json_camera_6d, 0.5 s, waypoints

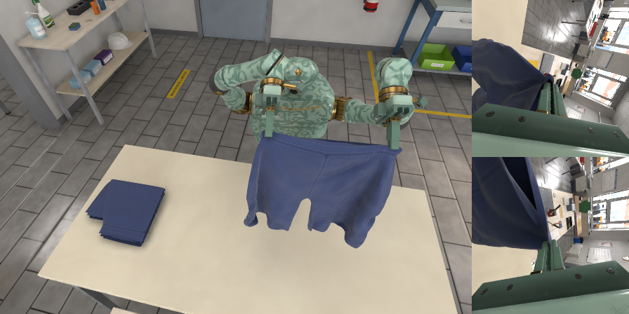R 91 -65 774, -10 98 -19, -7 -19 -98, 4. L 417 -31 737, -9 98 -17, -9 -18 -98, 3. Base. Camera 1106, -3 -66 -75
{"right": {"position": [0.091, -0.065, 0.774], "rotation": [0.993, 0.080, -0.090, -0.073, -0.194, -0.978], "gripper": 0.004}, "left": {"position": [0.417, -0.031, 0.737], "rotation": [0.992, 0.074, -0.100, -0.085, -0.178, -0.980], "gripper": 0.003}, "base": [0.000, 0.000, 0.000]}

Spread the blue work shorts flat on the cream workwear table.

{"right": {"position": [0.086, -0.073, 0.718], "rotation": [0.992, 0.082, -0.091, -0.073, -0.203, -0.976], "gripper": 0.001}, "left": {"position": [0.412, -0.039, 0.682], "rotation": [0.993, 0.070, -0.099, -0.085, -0.188, -0.979], "gripper": 0.001}, "base": [0.000, 0.000, 0.000]}
